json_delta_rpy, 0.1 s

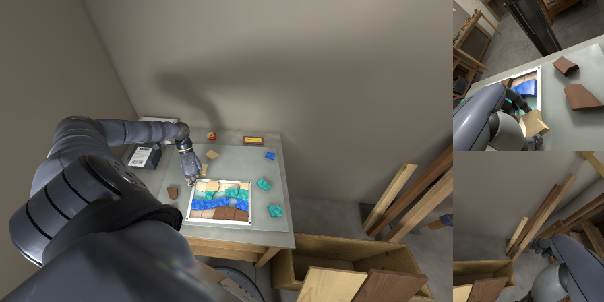R 487 -363 438, 0 0 -100, 100 0 0, 96, tips 15 -12 123, 21 106 124, 4 106 125, -13 107 122, -28 104 102. L 313 427 65, 0 0 -100, 48 88 0, 22, tips 15 -21 124, 16 -72 126, 6 -44 65, -9 -41 58, -21 -40 52. Head 40 50. Camera 109 50 736, 49 41 -77, 64 -77 0

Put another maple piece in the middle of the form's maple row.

{"left": {"position": {"x": 4.6, "y": -5.9, "z": 0.0}, "rotation": {"roll": 0.0, "pitch": 0.0, "yaw": 8.8}, "grip": 0.07, "middle": {"middle_x": 0.0, "middle_y": -1.0, "middle_z": -1.5}, "ring": {"ring_x": -0.9, "ring_y": -0.7, "ring_z": -0.7}}}
